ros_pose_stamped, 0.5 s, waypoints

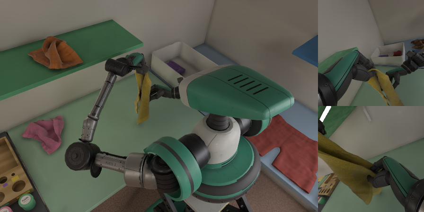R 481 -49 165, 13 93 -34, 99 -14 -1, 1, tips 16 42 122, 20 58 125, 4 58 125, -12 54 122, -28 56 109. L 486 -26 350, 4 -46 -88, -57 72 -40, 0, tips 15 -37 125, 21 -51 126, 4 -49 126, -13 -47 122, -28 -49 109. Base. Camera -160 515 1015, 48 -50 -72, -65 -76 9
right_pose: {position: {x: 0.4807, y: -0.0488, z: 0.1652}, orientation: {x: -0.619, y: -0.534, z: -0.431, w: 0.381}}
right_gripper: {position: 0.0007}
right_thumb: {thumb_x: 0.0162, thumb_y: 0.0423, thumb_z: 0.1220}
right_index: {index_x: 0.0202, index_y: 0.0584, index_z: 0.1249}
right_middle: {middle_x: 0.0040, middle_y: 0.0576, middle_z: 0.1247}
right_ring: {ring_x: -0.0124, ring_y: 0.0536, ring_z: 0.1218}
right_little: {little_x: -0.0279, little_y: 0.0555, little_z: 0.1094}
left_pose: {position: {x: 0.4858, y: -0.0264, z: 0.3503}, orientation: {x: 0.293, y: -0.925, z: 0.234, w: 0.055}}
left_gripper: {position: 0.0000}
left_thumb: {thumb_x: 0.0153, thumb_y: -0.0375, thumb_z: 0.1247}
left_index: {index_x: 0.0211, index_y: -0.0507, index_z: 0.1257}
left_middle: {middle_x: 0.0040, middle_y: -0.0494, middle_z: 0.1257}
left_ring: {ring_x: -0.0127, ring_y: -0.0474, ring_z: 0.1219}
left_little: {little_x: -0.0277, little_y: -0.0489, little_z: 0.1094}
base: {forward: 0.0000, left: 0.0000, turn_left: 0.000}

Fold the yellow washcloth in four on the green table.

right_pose: {position: {x: 0.4784, y: -0.0576, z: 0.1712}, orientation: {x: -0.627, y: -0.556, z: -0.414, w: 0.355}}
right_gripper: {position: 0.0000}
right_thumb: {thumb_x: 0.0172, thumb_y: 0.0523, thumb_z: 0.1181}
right_index: {index_x: 0.0200, index_y: 0.0502, index_z: 0.1219}
right_middle: {middle_x: 0.0042, middle_y: 0.0542, middle_z: 0.1233}
right_ring: {ring_x: -0.0125, ring_y: 0.0535, ring_z: 0.1218}
left_pose: {position: {x: 0.4834, y: -0.0220, z: 0.3518}, orientation: {x: 0.314, y: -0.921, z: 0.225, w: 0.046}}
left_thumb: {thumb_x: 0.0170, thumb_y: -0.0563, thumb_z: 0.1171}
left_index: {index_x: 0.0197, index_y: -0.0394, index_z: 0.1216}
left_middle: {middle_x: 0.0045, middle_y: -0.0437, middle_z: 0.1227}
left_ring: {ring_x: -0.0126, ring_y: -0.0479, ring_z: 0.1219}
left_little: {little_x: -0.0277, little_y: -0.0494, little_z: 0.1094}
base: {forward: -0.0001, left: 0.0000, turn_left: 0.000}
